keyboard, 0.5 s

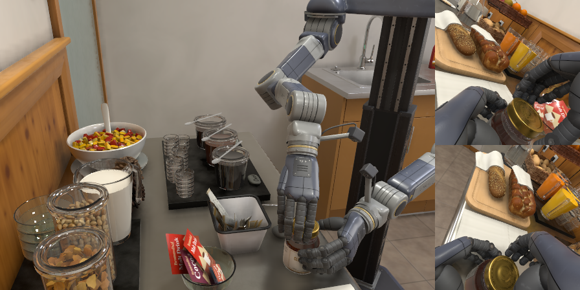R 174 445 610, 0 100 1, -21 1 -98, 69, tips 15 5 124, 21 89 125, 4 89 125, -12 89 122, -27 87 110. L 176 490 608, -96 26 5, 5 0 100, 61, tips 16 -7 124, 21 -83 125, 4 -84 125, -13 -84 121, -28 -80 109. Camera 546, 0 41 91, 100 0 0

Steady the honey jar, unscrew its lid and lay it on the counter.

R> f1 e45 L> x15
